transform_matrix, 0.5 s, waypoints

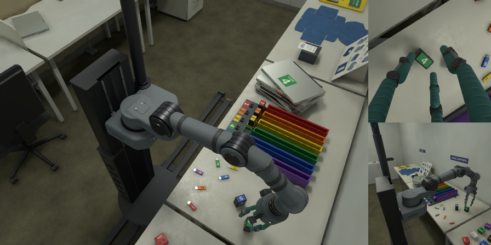R 636 -45 103, -27 -7 -96, -94 -21 27, 62. Base. Camera 591 -477 1192, -33 51 -79, 84 54 0
matrix: 0.222 -0.938 -0.266 0.636 -0.975 -0.213 -0.066 -0.045 0.005 0.274 -0.962 0.103; gripper: 0.062
base: 0.000 0.000 0.000

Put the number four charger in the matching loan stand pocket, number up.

matrix: 0.249 -0.932 -0.263 0.630 -0.969 -0.238 -0.073 -0.046 0.006 0.273 -0.962 0.063; gripper: 0.067
